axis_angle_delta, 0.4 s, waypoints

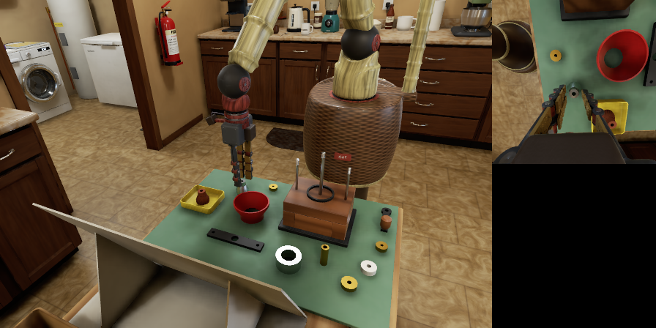R 568 -248 903, 0 1 -100, 100 -5 0, 35. Camera 1267 78 1399, -79 -35 -51, -38 93 -5

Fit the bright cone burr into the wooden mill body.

position: 0.0 0.1 -1.0; rotation: -0.38 -0.92 -0.12 0.1; gripper: 1.2
